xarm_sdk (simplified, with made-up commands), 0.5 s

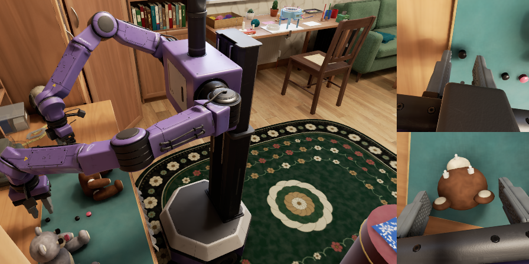R 560 -91 77, 0 0 -100, -45 89 0, 94. L 649 164 57, 0 0 -100, -100 0 0, 32. Base. Camera 398 822 757, -31 -73 -61, -92 40 0
right.set_servo_cartesian([559.7, -90.6, 77.0, 179.7, 0.0, -153.1])
right.set_gripper_position(850)
left.set_servo_cartesian([649.2, 164.0, 56.7, -179.9, -0.2, -90.1])
left.set_gripper_position(293)
base.move(0.0, 0.0, 0.0)

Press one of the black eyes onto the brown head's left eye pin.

right.set_servo_cartesian([561.1, -90.2, 46.5, 179.8, 0.0, -153.1])
right.set_gripper_position(488)
left.set_servo_cartesian([648.2, 162.8, 28.5, -179.9, -0.2, -90.1])
